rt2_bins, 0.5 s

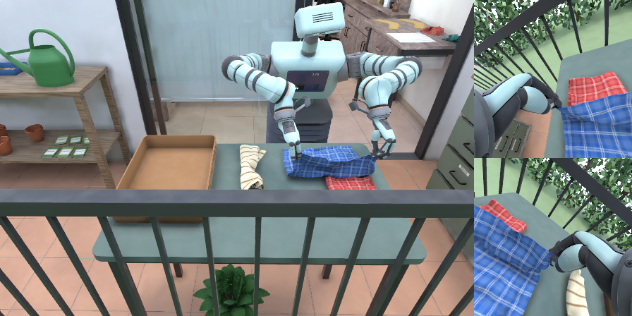R 764 -119 919, 1 21 -98, 100 1 1, 0, tips 12 46 99, 19 43 104, 3 43 103. L 760 120 919, 17 -24 -96, -82 -57 0, 0, tips 11 -47 99, 17 -35 101, 3 -44 104. Base. Camera 1523 -262 1468, -81 -4 -59, -4 100 -2

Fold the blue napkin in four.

0 112 126 124 131 119 135 255 128 128 128 128 128 128 128 128 128 106 128 124 127 128 137 255 128 128 128 128 128 128 128 128 128 128 128 128
